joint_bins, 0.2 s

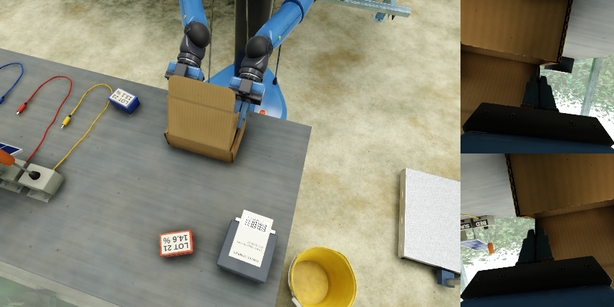R joints -29 -2 97 -45 -38 49, 593 -49 907, 93 0 -36, -1 100 -1, 7. L joints -15 -7 102 -27 -30 30, 593 136 907, 93 0 -36, 0 100 0, 6. Torso joints 694. Base. Camera 983 244 1537, -42 -14 -90, -30 95 0

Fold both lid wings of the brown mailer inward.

129 123 119 94 151 157 17 130 123 118 100 156 151 10 128 128 128 128
